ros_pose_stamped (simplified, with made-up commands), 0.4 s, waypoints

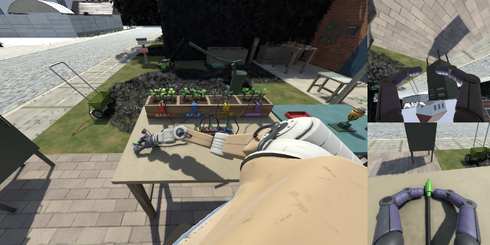R 601 -203 804, 74 48 -47, 55 -84 1, 18, tips 0 -18 130, 0 17 131. L 307 566 990, 57 3 -82, 7 99 8, 25, tips 0 21 130, 0 -20 130. Base. Head -46 40. Camera 79 -59 1363, 53 -55 -64, -72 -70 0
right_pose: {position: {x: 0.6011, y: -0.2032, z: 0.8035}, orientation: {x: -0.820, y: -0.245, z: -0.496, w: 0.145}}
right_gripper: {position: 0.0183}
right_thumb: {thumb_x: 0.0000, thumb_y: -0.0179, thumb_z: 0.1299}
right_index: {index_x: 0.0000, index_y: 0.0171, index_z: 0.1306}
left_pose: {position: {x: 0.3069, y: 0.5663, z: 0.9903}, orientation: {x: 0.044, y: 0.953, z: 0.029, w: 0.297}}
left_gripper: {position: 0.0247}
left_thumb: {thumb_x: 0.0000, thumb_y: 0.0210, thumb_z: 0.1303}
left_index: {index_x: 0.0000, index_y: -0.0204, index_z: 0.1302}
base: {forward: 0.0000, left: 0.0000, turn_left: 0.000}
head: {pan: -0.800, tilt: 0.699}

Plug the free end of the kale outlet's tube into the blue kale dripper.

right_pose: {position: {x: 0.6009, y: -0.2044, z: 0.8010}, orientation: {x: -0.821, y: -0.245, z: -0.495, w: 0.144}}
right_gripper: {position: 0.0000}
right_thumb: {thumb_x: 0.0000, thumb_y: -0.0136, thumb_z: 0.1298}
right_index: {index_x: 0.0000, index_y: 0.0097, index_z: 0.1306}
left_pose: {position: {x: 0.3069, y: 0.5661, z: 0.9904}, orientation: {x: 0.044, y: 0.953, z: 0.029, w: 0.297}}
left_gripper: {position: 0.0243}
left_thumb: {thumb_x: 0.0000, thumb_y: 0.0209, thumb_z: 0.1304}
left_index: {index_x: 0.0000, index_y: -0.0211, index_z: 0.1311}
